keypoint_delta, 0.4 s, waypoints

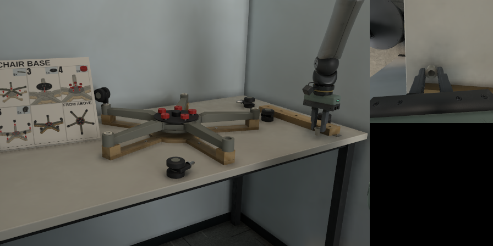R 472 388 1195, 0 100 0, -65 0 76, 24. Camera 427, 0 30 95, 100 -1 0

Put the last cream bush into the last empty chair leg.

R378452421491500524511500475
